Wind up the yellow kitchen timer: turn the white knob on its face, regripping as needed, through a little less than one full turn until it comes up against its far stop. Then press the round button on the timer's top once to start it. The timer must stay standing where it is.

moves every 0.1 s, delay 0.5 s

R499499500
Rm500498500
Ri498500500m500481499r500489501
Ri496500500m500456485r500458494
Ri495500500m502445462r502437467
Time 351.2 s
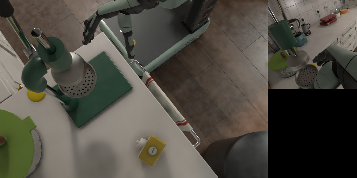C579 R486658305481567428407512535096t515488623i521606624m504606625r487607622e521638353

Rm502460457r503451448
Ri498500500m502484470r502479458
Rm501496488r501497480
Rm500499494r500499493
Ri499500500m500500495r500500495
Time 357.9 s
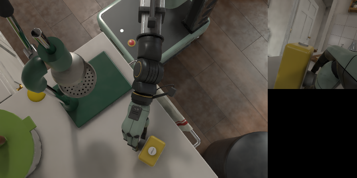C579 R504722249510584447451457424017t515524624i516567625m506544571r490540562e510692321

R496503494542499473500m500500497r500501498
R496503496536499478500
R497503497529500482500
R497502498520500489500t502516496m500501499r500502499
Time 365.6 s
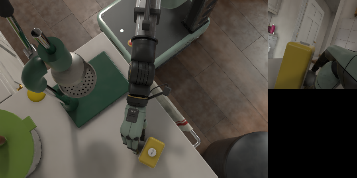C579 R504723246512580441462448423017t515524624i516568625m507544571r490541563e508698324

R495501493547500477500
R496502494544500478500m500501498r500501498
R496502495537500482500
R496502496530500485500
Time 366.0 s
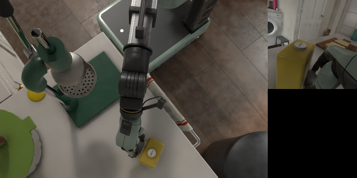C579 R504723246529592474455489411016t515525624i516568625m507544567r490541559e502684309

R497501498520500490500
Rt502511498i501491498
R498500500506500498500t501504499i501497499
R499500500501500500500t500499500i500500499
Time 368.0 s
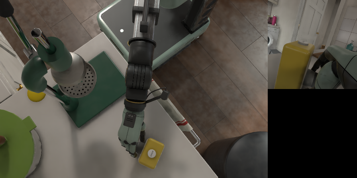C579 R504723246514583445460454420026t515518624i515575626m506543573r490540565e507696322

hold
hold
R498500500499499500500t500501500i500499500
R497500499t500505500i500496500
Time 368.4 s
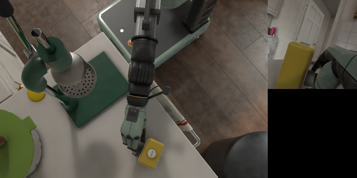C579 R505723247510576436464443426026t515518624i515575625m506544574r490540566e508701325

Rt500508500i500492500
Rt500504500i500496500
R499499500500500499500t500504500i500501500
R499499500502500498500t500501500i500497500
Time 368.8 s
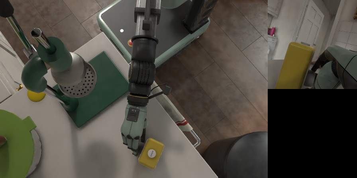C579 R505723247510576436464443426026t515518624i515575625m506544574r490540566e508701325

R498498499508500496500t500506499i500492499m500500498r500500498
R497498498515500493500m500500497r500500497
R497498496524500488500t501508498i501492498m500500497r500500497
R496498495532500484500m500500497r500500497
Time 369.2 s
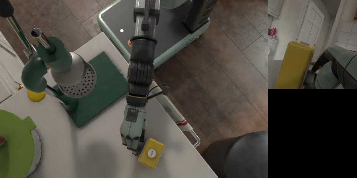C579 R504723246510576436465442426018t515524624i515571625m506544574r490540566e508701325

R496498493538499481500t500508498i501492498m500500497r500500497
R496498493543499479500t500510498i501491498m500500497r500500497
R496499493545499478500t500512498i501490498m500500497r500501497
R496499493546499478500t501513497i501488498m500500497r500501497
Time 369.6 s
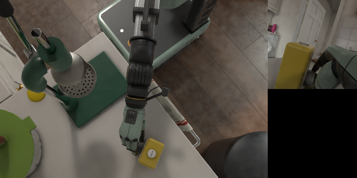C579 R504723246514581443462451422017t515525624i515570625m507544571r490540564e507698323

R495500493544499479500t502515496i502487497m500500497
R496501494541499481500t502516496i502485497m500500497r500501498
R496501495536500483500m500501498
R496502496530500486500r500501499
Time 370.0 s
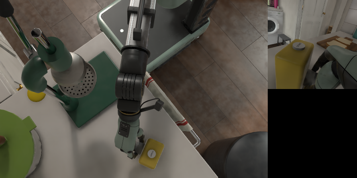C579 R504723245534592483456500410016t515525624i515569625m507544567r490541559e499681305

R497502497524500489500i502486496m500501499r500501499
R497502498518500492500
R498501499512500495500
Rt501512497i501489497
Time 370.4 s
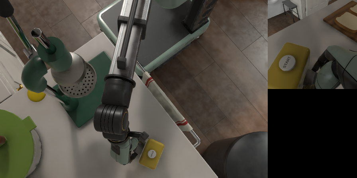C579 R504723245553582523462547420016t515525624i515568625m507544564r490542557e489674282

R499500500503500498500t500504499i500497499
R498499500500500499500t499500500i500501500
R497495499494500503500t500499500
R496489499485500507500i500501500
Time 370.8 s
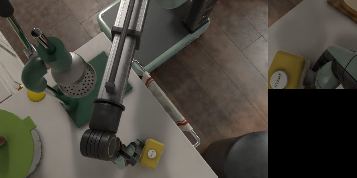C579 R504723245560570539467566432016t515525624i516568625m507545563r490543556e485674272

R496481502472500512500i500501500
R497473508461501516500t500498500i500502500
R504466523453502516500t500494500i500506500m500499503r500499503
R512461538449503513500t500493500i500508500m500498507r500499505
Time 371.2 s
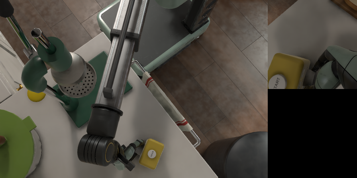C579 R503723245562568541468568434019t515523624i515569625m507545563r490543556e483675269

R520461552453503507500i500505500m500498507r500499505
R523461557460502503500t500498500i500501500m500500506r500499506
R519464552471501500500m500501505r500499505
R513468541480501499500r500499504
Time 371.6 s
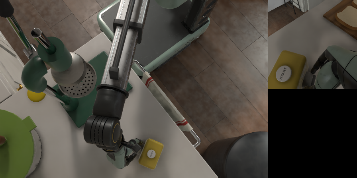C579 R502719244553583519462543419021t515522624i515572625m507545563r490543556e487671280

R507477526
R503487514494500499500
hold
hold
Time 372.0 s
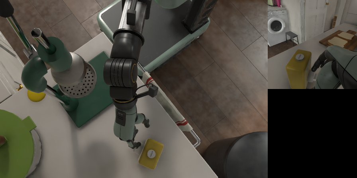C579 R508707257545586477457498410029t515516624i515578625m507543571r490541563e497672315

hold
hold
R499492494504500497500
R500486487509499493500
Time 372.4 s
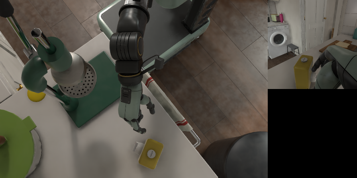C579 R510700265545582465457486411029t515516624i515577625m507544574r490540566e500671331

R502480476515499488500
R504479468519498484500
R505482463522498482500
R505488462522498482500
R504496467521498483500
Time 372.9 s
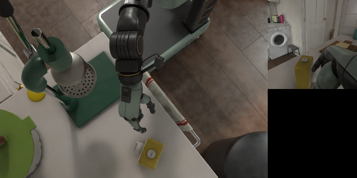C579 R511700265546582465457487411029t515516624i515577625m507544574r490540566e500671332

R503503474519499485500
R502507483516499487500
R500508490512499490500
R500509495
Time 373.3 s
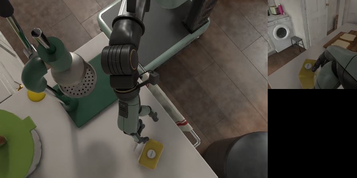C579 R512694257558579480458509410029t515516624i515577625m507544574r490540566e496662317

R499510498504500497500
R499511500
R499511500
hold
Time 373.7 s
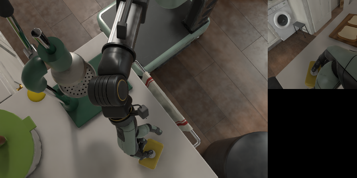C579 R514694248571570498463535414029t515516624i515577625m507544574r490540566e491658299

hold
hold
R499501501i499502500
hold
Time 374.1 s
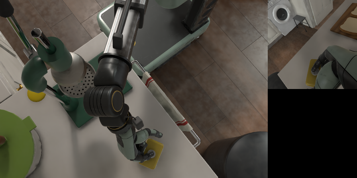C579 R515697247575566503465542416029t515516624i515577625m507544574r490540566e489661295

Ri498503500
R499500501
R499495501i498504500
R500488502500500500500t500499500i498505500
R502480510497500501500t500495500i498509500
R505474521493500503500t500492500i499513500
R504475540490500504500t500491500i501508500
R501480557488500505500i501503500
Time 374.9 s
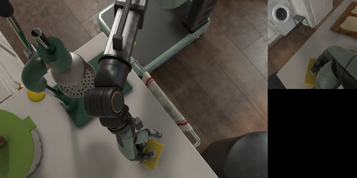C579 R515699247575566502465542416028t515516624i516576625m507544574r490540566e489662295

R495489570487500505500i501499500
R490496574488500505500
R486501566489500504500
R484503554491499503500
